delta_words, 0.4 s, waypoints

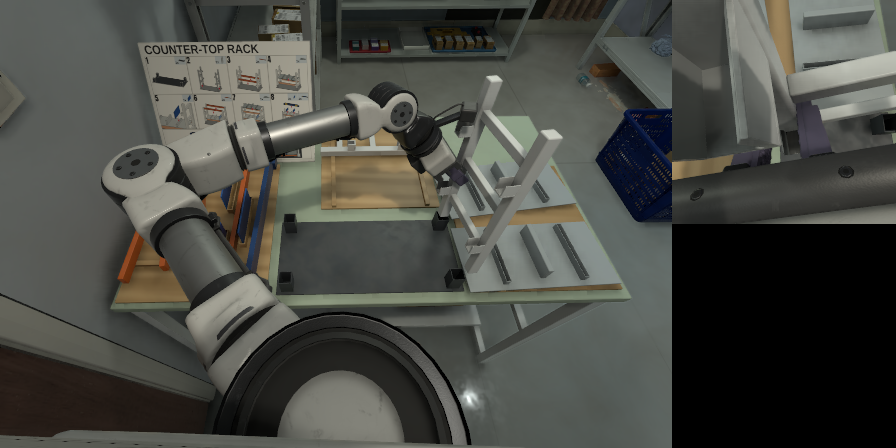R 244 468 435, 70 71 2, 15 -11 -98, 20. Base. Head 2 56. Camera 1454, 0 83 56, 100 0 0

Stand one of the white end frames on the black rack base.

R right 5 down 8 near 3 tipaway 5 cw 7 close 20 B500500500
